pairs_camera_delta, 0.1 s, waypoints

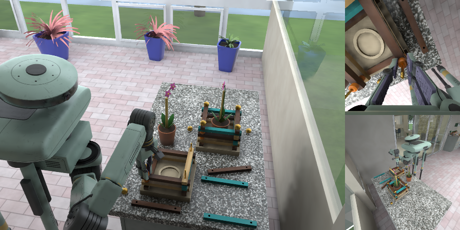R -100 214 1153, 0 81 59, -65 44 -61, 19. Base. Camera 967, 0 -81 -59

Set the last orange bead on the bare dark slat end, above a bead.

position x=+0 y=+1 z=+1 rotation rx=+0.0 ry=-0.8 rz=-0.6 grip=+16 | base forward=+0 left=+0 turn_left=+0.0
